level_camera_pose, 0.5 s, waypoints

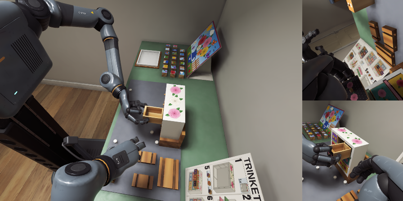R -84 479 182, -19 91 37, 89 0 45, 74, tips 17 1 124, 28 92 125, 6 92 125, -13 40 66. L -11 519 352, 95 26 -15, 15 -1 99, 49, tips 17 -12 123, 26 -78 125, 6 -78 124, -14 -43 57. Base. Camera 719, 1 77 64, 100 -2 0
R479620296481591537589500545074t500500500i500500500m500500500r500500500 L497630338595526485515499599049t500500500i500500500m500500500r500500500 B500500500

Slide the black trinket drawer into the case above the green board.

Rr500500499 L500630338596526486515499599034t501478497i499512499m500511498
